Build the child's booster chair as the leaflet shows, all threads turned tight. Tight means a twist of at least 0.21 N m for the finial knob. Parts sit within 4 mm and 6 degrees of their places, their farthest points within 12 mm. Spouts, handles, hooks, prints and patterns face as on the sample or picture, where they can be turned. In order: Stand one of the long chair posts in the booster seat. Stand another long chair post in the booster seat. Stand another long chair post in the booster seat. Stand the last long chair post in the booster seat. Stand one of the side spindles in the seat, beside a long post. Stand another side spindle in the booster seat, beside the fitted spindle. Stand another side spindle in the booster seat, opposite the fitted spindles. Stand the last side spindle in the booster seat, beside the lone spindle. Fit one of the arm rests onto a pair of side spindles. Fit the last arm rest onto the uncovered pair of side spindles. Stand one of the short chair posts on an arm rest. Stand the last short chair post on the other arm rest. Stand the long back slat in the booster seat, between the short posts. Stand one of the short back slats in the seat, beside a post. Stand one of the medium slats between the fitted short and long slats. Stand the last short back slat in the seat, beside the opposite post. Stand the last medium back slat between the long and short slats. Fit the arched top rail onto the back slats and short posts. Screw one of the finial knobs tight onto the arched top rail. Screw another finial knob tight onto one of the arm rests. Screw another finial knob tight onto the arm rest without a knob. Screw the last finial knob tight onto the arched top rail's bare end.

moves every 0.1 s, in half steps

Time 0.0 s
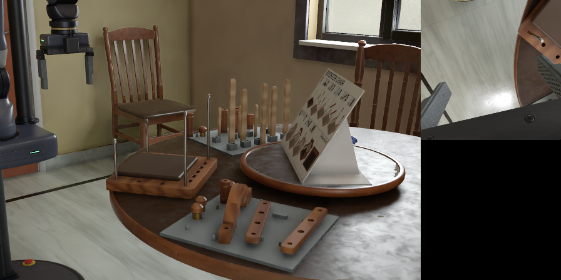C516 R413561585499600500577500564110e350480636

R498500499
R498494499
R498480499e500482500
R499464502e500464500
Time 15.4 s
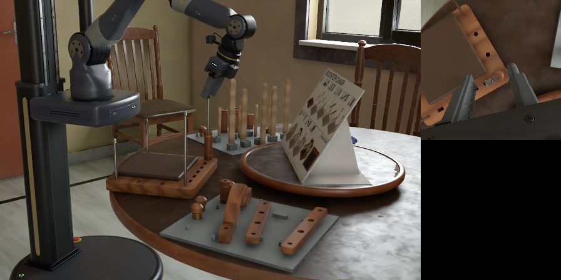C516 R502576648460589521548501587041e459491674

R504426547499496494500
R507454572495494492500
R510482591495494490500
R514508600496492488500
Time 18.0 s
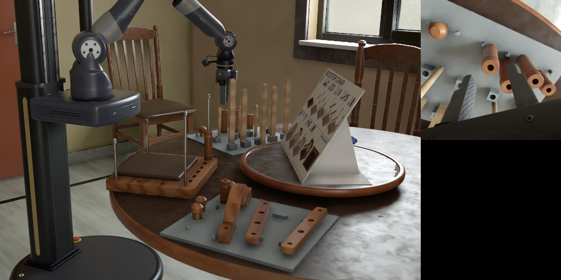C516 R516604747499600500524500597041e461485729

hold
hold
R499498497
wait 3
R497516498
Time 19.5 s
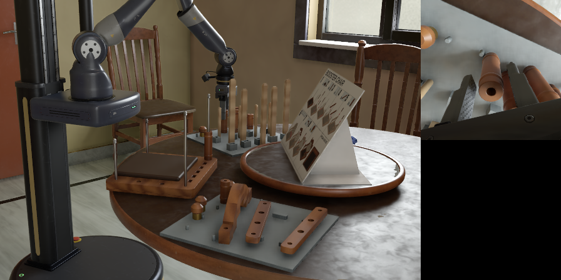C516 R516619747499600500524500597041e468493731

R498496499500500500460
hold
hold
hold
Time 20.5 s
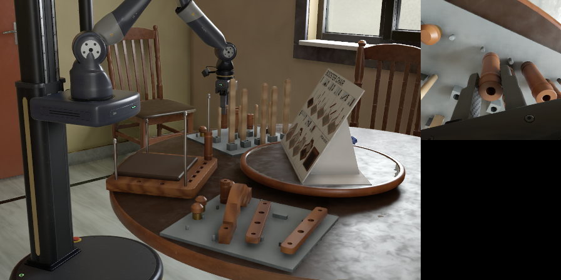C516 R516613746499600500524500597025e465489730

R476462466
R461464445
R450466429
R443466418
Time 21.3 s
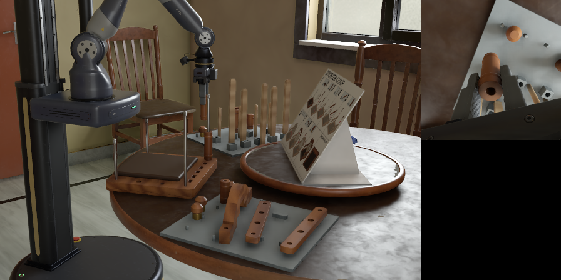C516 R496598717499600500524500597025e446471713

R439468416
R440468414
R439466413
R440466414
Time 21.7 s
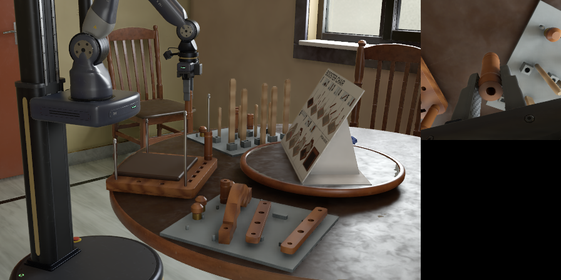C516 R482591699499600501524500597025e433465706

R440466414
R440466414
R440468414
R440466411
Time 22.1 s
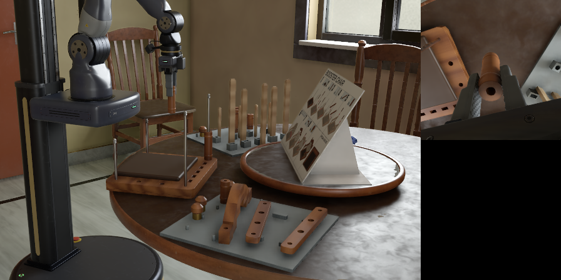C516 R469584681500600501524499597025e419461702

R441466412
R442468415
R449476426
R458486439
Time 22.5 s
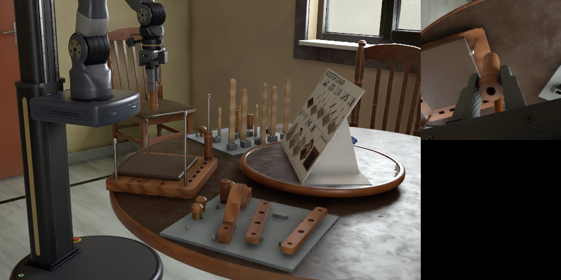C516 R457578663500600501524499597025e411460701

R474500458
R488512478
R496510491
hold
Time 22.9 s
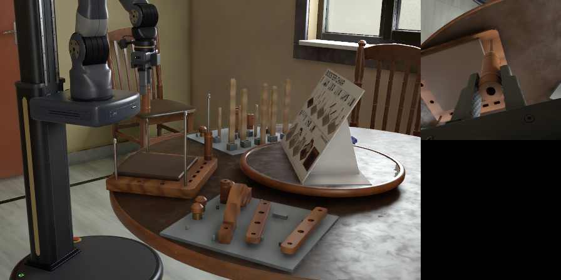C516 R453579658499600500524500597025e412460699

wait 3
R500500500
R502500501
hold
R500500500
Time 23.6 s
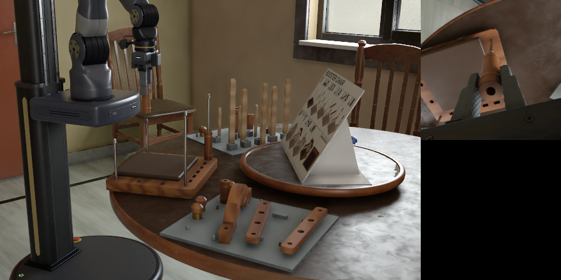C516 R454579658499600500524500597025e412460699

hold
hold
R500512500
R500524500
R500524500
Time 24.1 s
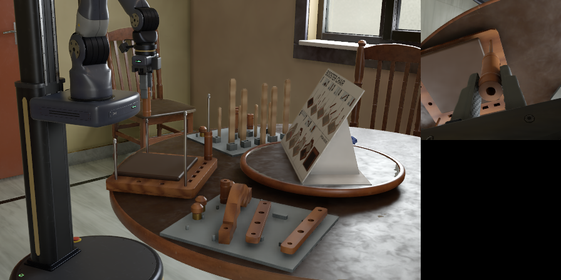C516 R454582658499600501524500597025e414461697

R497520501
R497520501
R498524499
R500542500
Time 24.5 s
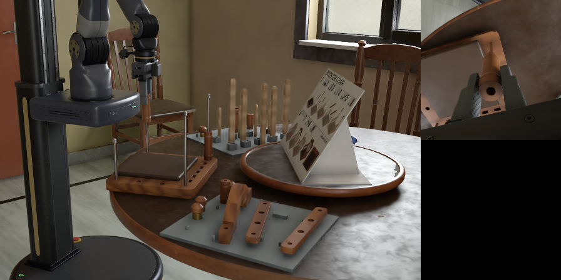C516 R454588658499600500524500597025e417462694

R500562500
R500578500
R500582500
R500574500
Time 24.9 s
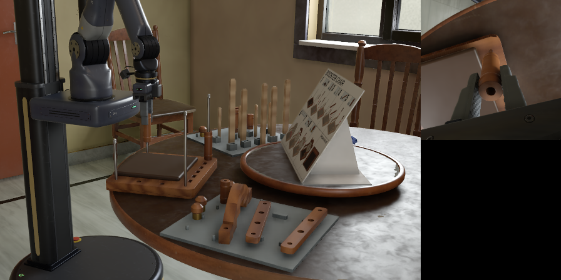C516 R454604658499600501524500597025e428468683

R498564499
R498544499
R500526500
R500512500
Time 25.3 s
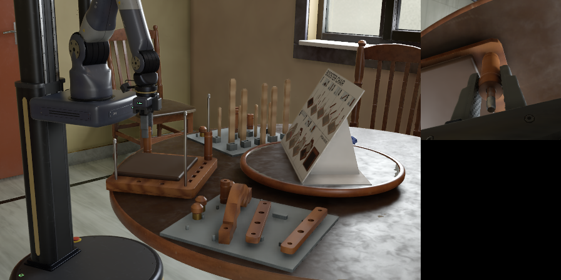C516 R454613658499600500524500597026e436474675

hold
hold
R500502500500500500510
hold
hold
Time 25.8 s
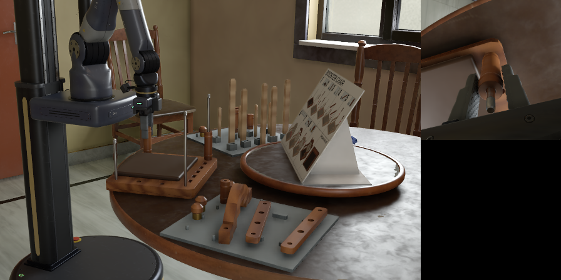C516 R454613658499600500524500597034e436474675

hold
R497498501
hold
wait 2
R500482500
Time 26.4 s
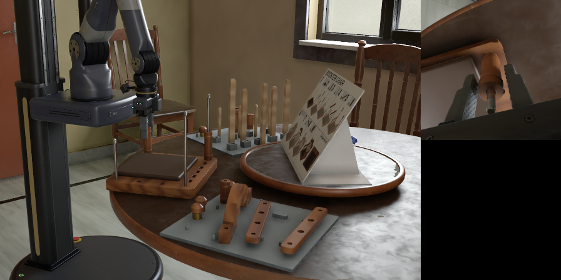C516 R454613658499600500524500597035e436474675

R500462500
R499440502
R501426506500498500505
R511416516501492503500
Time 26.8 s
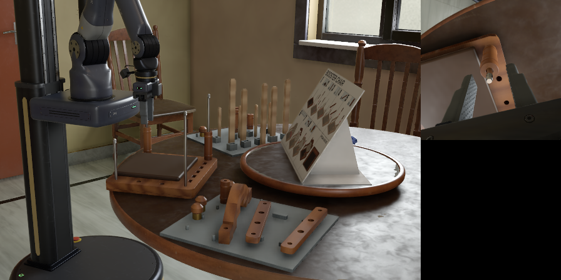C516 R454599659499600500523500597040e428467684

R523416531501484506500
R537438551500476507500
R549462565501468510500
R555486574503464511500
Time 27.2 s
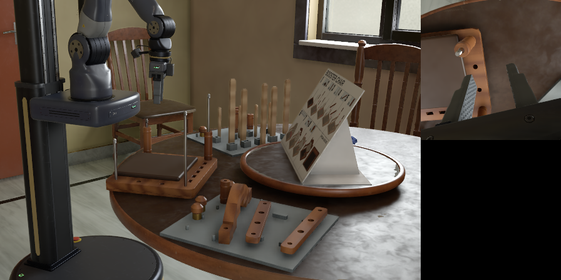C516 R463587670493600500503501600040e422462696

R555504574501464510500
R558512573501464510500
R557514572500464512500
R557514572498464511500
